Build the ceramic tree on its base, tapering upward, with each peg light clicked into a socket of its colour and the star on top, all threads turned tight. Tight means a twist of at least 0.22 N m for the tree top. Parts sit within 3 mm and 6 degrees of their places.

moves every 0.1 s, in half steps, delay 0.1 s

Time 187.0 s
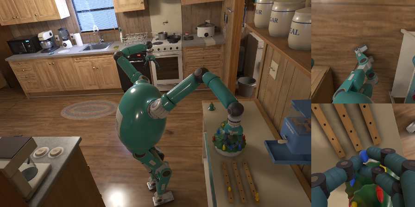C531 R583697454500600500410500545000t500491645i512512647m488499643e553623520 L471682706500600500599500485126t500575645i512426647m488426647e406632671

R525444593502504501500m500499500
R525444593502504501500
R525446595500504500500
R525446595500504500500
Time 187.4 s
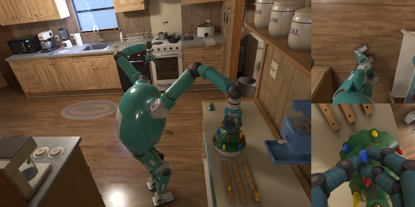C531 R589684477500600500412500548000t500491645i512512648m488499643e548621536 L471682706500600500599500485126t500575645i512426647m488426647e406632671

R525448595502504501500e469494555
R526454597502506501500e474498548
R526466597e475506550
R522506583500504500500e487518546
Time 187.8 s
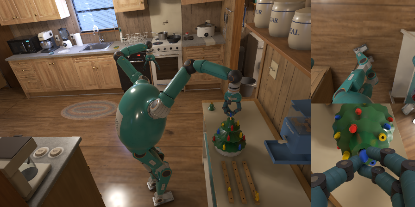C531 R594676497499600500414500551000t500491645i512512648m488499643e542622548 L471682706500600500599500485126t500575645i512426647m488426647e406632671

R515540563502504501500
R508548535
R503536514500502500500
R501518503
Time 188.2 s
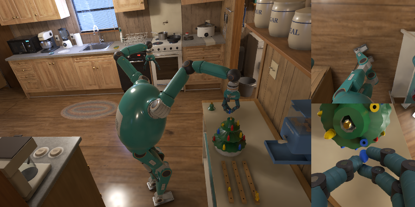C531 R595685504499600500415499553000t500491645i512512648m488499643e542627555 L471682706500600500599500485126t500575645i512426647m488426647e406632671

R500506500
hold
hold
R500508500499500504500
R499518502495500507500
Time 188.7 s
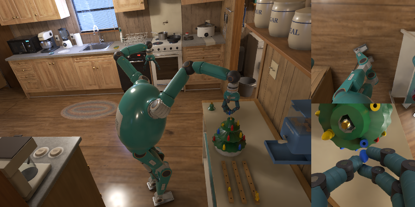C531 R595685504499600500415499553000t500491645i512512648m488499643e542627555 L471682706500600500599500485126t500575645i512426647m488426647e406632671

R501530503493498508500
R501536503493498508500
R502534501
R500528500497500501500
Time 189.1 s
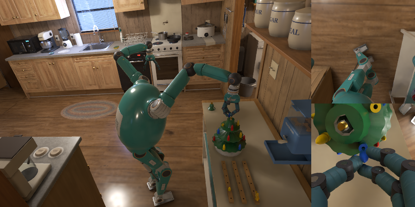C531 R595693505493600495415497552000t500491645i512512648m488499643e544632557 L472682706500600500599500485126t500575645i512426647m488426647e406632671

R498524499
R500524500t500509496i500483493m500498499
R500528500t500512495i500481492m500496498
R500528500t500514493i500479490m500495497
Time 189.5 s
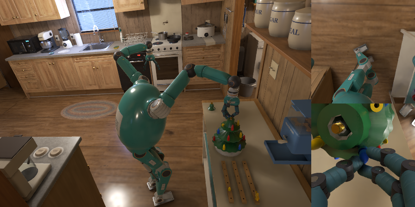C531 R595696504493600494415497552000t500491645i512512647m488499643e545634558 L471682707500600500599500485126t500575645i512426647m488426647e406631671

Rt500518490i500480491m500493496
Rt500520489i500478490m500492495
Rt500522487i500477489m500490494
R499522502m500491495
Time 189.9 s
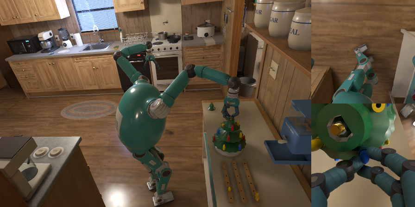C531 R595696504494600493414498552000t500492643i512512647m488498642e545634558 L471682706500600500599500485126t500575645i512426647m488426647e406631671

R499520502t500516492i500482493m500493497
R499512502t500505498i500493498m500498499
R499504502t500499500i500500501m500501500
R500498500t500498500i500502500m500502500
R500492500t500497500i500503500m500504500
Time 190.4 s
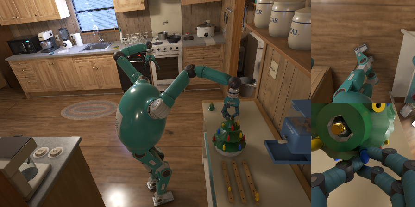C531 R595696504493600494415497552000t500490644i512514647m488498642e545634558 L471682706500600500599500485126t500575645i512426647m488426647e406632671

R498486499t500496500i500504499m500505500
R498480499t500487501i500511499m500518503
R501460498500498500500i500508500m500520504
R500440494502494501500t500491501m500517503e490468481
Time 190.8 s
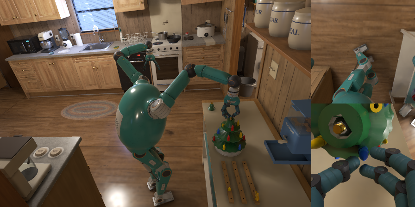C531 R595692504493600494415497552016t500482644i512521646m488509644e544632557 L471682706500600500599500485126t500575645i512426647m488426647e406632671

R492430469502486501500t500496501i500501500m500510502e490454464
R484432441503480499500
R475458418503476499500m500503501
R471492406502474501500
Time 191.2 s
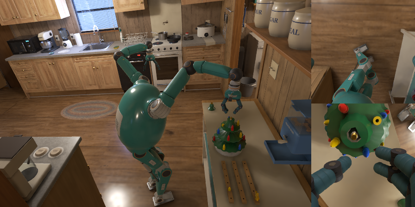C531 R593678495494600495409497542030t500476645i512523647m488522646e543622548 L471682706500600500599500485126t500575645i512426647m488426647e406632671

R474524405502474501500m500501500
R475542405503476499500
R475554412503478499500
R475560414503478499500e518494434
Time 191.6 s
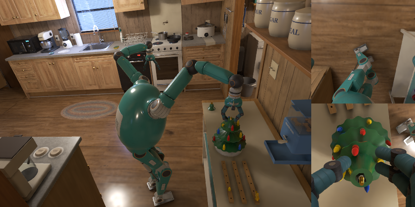C531 R587685473495600497403496522031t500476645i512523647m488523647e547620535 L471682706500600500599500485126t500575645i512426647m488426647e406632671

R475562414501478498500e515494431
R476560416501478498500
R476560416500478500500
R476562416500478500500
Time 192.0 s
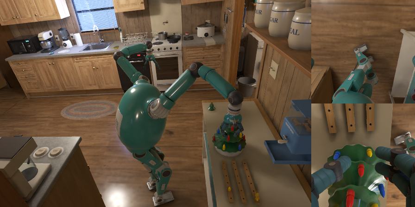C531 R582696457497600498400497507031t500476645i512523647m488523647e550620519 L471682706500600500599500485126t500575645i512426647m488426647e406632671

R476562414501478498500
R476560416501478498500
R476562416501478498500
R476562414501478498500
